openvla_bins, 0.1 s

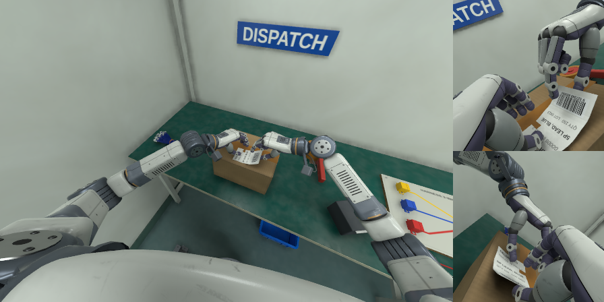R 121 8 602, -48 37 79, -77 -61 -18, 19, tips 15 20 125, 15 65 126, 6 44 70, -10 41 63, -22 39 56. L 65 -9 640, 54 46 71, -62 78 -4, 32, tips 15 -25 124, 21 -72 125, 4 -72 125, -13 -74 121, -27 -75 109. Base. Camera 663, 0 -64 -77

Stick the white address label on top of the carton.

129 129 128 123 135 122 48 128 129 128 128 128 128 128 128 128 128 128 128 127 128 130 128 128 128 128 128 128 102 128 129 129 128 128 128 128 128 128 128 128 128 128 128 128 128 128 128
